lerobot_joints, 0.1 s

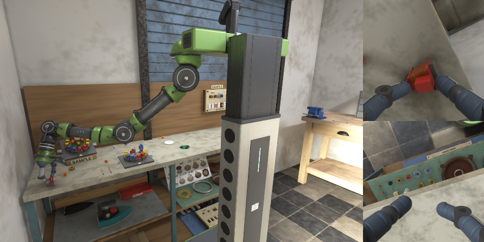R joints 43 -7 138 -35 -106 -137, 267 -477 99, 0 0 -100, 24 97 0, 66, tips 0 -21 146, 12 104 128, -12 21 147. L joints 63 44 55 -32 -91 -99, 343 818 43, 14 -2 -99, -81 57 -12, 66, tips 0 21 146, 12 -104 128, -12 -21 146. Torso joints 581. Base. Camera -701 689 519, 85 -48 -23, -50 -87 -1
{"right_j1.pos": 43.2, "right_j2.pos": -6.7, "right_j3.pos": 137.6, "right_j4.pos": -35.3, "right_j5.pos": -105.6, "right_j6.pos": -136.6, "right_grip.pos": 53, "right_thumb_x.pos": 0.0, "right_thumb_y.pos": -21.2, "right_thumb_z.pos": 145.6, "right_index_x.pos": 11.5, "right_index_y.pos": 103.7, "right_index_z.pos": 128.1, "right_middle_x.pos": -11.5, "right_middle_y.pos": 21.0, "right_middle_z.pos": 147.0, "left_j1.pos": 62.7, "left_j2.pos": 43.6, "left_j3.pos": 55.4, "left_j4.pos": -32.1, "left_j5.pos": -90.7, "left_j6.pos": -98.8, "left_grip.pos": 52, "left_thumb_x.pos": 0.0, "left_thumb_y.pos": 21.0, "left_thumb_z.pos": 145.6, "left_index_x.pos": 11.5, "left_index_y.pos": -103.7, "left_index_z.pos": 128.0, "left_middle_x.pos": -11.5, "left_middle_y.pos": -20.9, "left_middle_z.pos": 146.3, "t1.pos": 581.0, "forward.pos": 0.0, "left.pos": 0.0, "turn_left.pos": 0.0}

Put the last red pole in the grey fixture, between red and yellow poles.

{"right_j1.pos": 43.2, "right_j2.pos": -6.7, "right_j3.pos": 137.6, "right_j4.pos": -35.3, "right_j5.pos": -105.5, "right_j6.pos": -136.6, "right_grip.pos": 52, "right_thumb_x.pos": 0.0, "right_thumb_y.pos": -21.4, "right_thumb_z.pos": 145.8, "right_index_x.pos": 11.5, "right_index_y.pos": 104.0, "right_index_z.pos": 128.4, "right_middle_x.pos": -11.5, "right_middle_y.pos": 20.9, "right_middle_z.pos": 147.0, "left_j1.pos": 62.7, "left_j2.pos": 43.6, "left_j3.pos": 55.3, "left_j4.pos": -32.1, "left_j5.pos": -90.7, "left_j6.pos": -98.8, "left_grip.pos": 44, "left_thumb_x.pos": 0.0, "left_thumb_y.pos": 15.9, "left_thumb_z.pos": 145.5, "left_index_x.pos": 11.5, "left_index_y.pos": -102.9, "left_index_z.pos": 128.6, "left_middle_x.pos": -11.5, "left_middle_y.pos": -8.9, "left_middle_z.pos": 142.3, "t1.pos": 581.0, "forward.pos": 0.0, "left.pos": 0.1, "turn_left.pos": 0.0}
